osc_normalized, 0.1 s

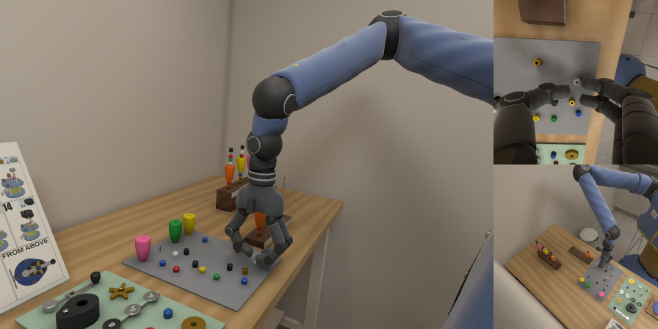R 575 51 26, -1 0 -100, -88 -48 1, 15, tips 0 -19 158, 15 18 160, -15 18 160. Base. Camera 44 453 393, 81 -55 -22, -54 -84 7

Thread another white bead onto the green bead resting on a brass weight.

[0.001, -0.004, -0.033, 0.000, 0.000, 0.000, 0.81, 0.000, 0.000, 0.000, 0.000, 0.000, 0.000, 0.000, 0.000, 0.000, 0.000, 0.000, 0.000]
